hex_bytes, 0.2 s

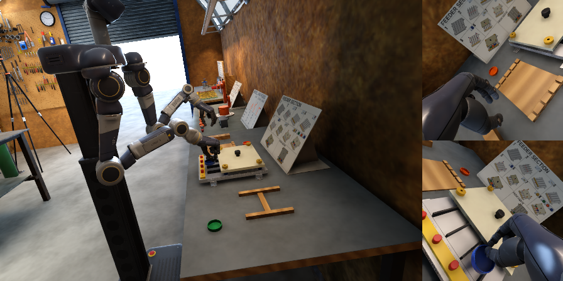R -48 434 999, 12 99 7, 87 -14 47, 0, tips 16 41 124, 16 54 125, 6 45 63, -10 43 56, -22 42 51. L -67 376 1392, 0 100 0, -96 0 30, 27, tips 15 -26 124, 24 -68 126, 6 -68 125, -10 -41 66, -21 -39 59. Base. Camera 519, -5 33 94, 99 14 0

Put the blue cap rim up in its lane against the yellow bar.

8087FA80D800800800FFF800800800800800800800800800800800800800800800800800800800800800B8D800800800800800800800800800800800800800800800800800800
